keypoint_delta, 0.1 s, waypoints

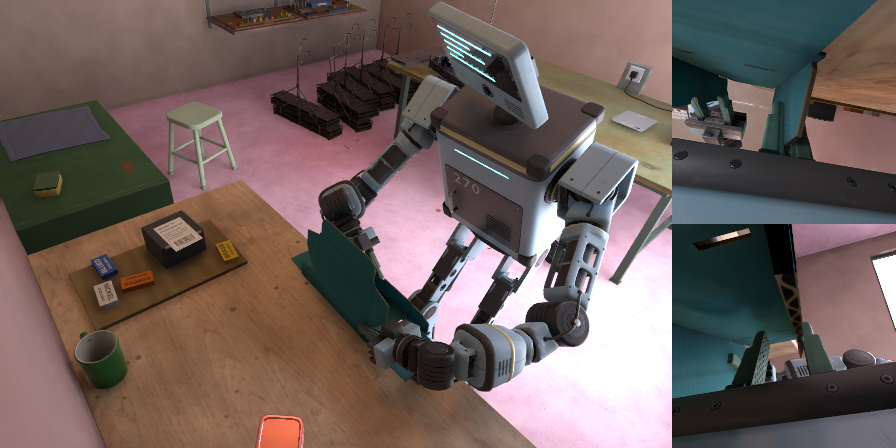R 137 830 809, 47 65 -59, 78 0 62, 35. L 111 829 653, -57 40 71, -78 -2 -62, 3. Base. Camera 1772, 3 63 78, 100 -5 0

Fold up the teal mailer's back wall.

R508501465493507505487510499 L499507507502501500495501495 B500500500
